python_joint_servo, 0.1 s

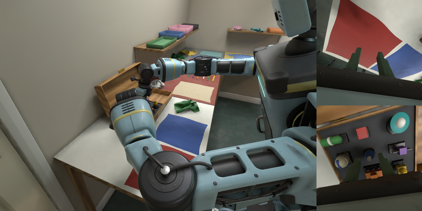R joints 104 9 -80 46 72 -82 38, 678 -110 875, 14 1 -99, -1 -100 -1, 44. L joints 103 36 -81 88 95 -96 73, 506 183 904, -24 -9 -96, 36 -93 0, 39. Torso joints 423. Base. Camera 306 574 1374, 31 -78 -55, -92 -38 3
right.servo_j([1.814, 0.150, -1.403, 0.806, 1.263, -1.426, 0.656])
right.gripper.move(0.044)
left.servo_j([1.794, 0.626, -1.408, 1.532, 1.652, -1.681, 1.280])
left.gripper.move(0.039)
torso.move(0.423)
base.move(0.000, 0.000, 0.000)

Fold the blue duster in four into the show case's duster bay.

right.servo_j([1.833, 0.158, -1.390, 0.824, 1.267, -1.455, 0.663])
left.servo_j([1.794, 0.625, -1.408, 1.531, 1.652, -1.681, 1.280])
